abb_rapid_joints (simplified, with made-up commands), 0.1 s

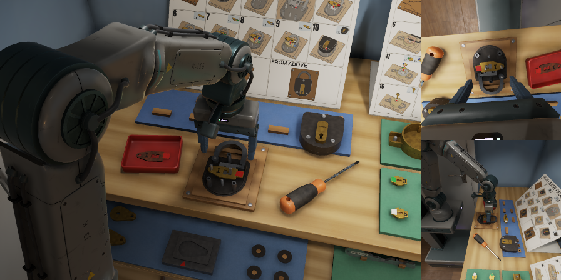R joints 6 9 -11 115 2 56 -18, 452 -112 914, 0 0 -100, -1 100 0, 84. Torso joints 383. Camera -93 -257 1584, 63 21 -75, 25 -97 -6
MoveAbsJ [6.1,9.4,-10.9,115.0,2.2,56.1,-18.5], v10, fine, tool0;
g_MoveTo 83.6;
Set_torso [382.8];

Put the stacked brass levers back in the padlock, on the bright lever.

MoveAbsJ [5.5,16.3,-10.0,105.3,3.3,59.0,-17.2], v400, fine, tool0;
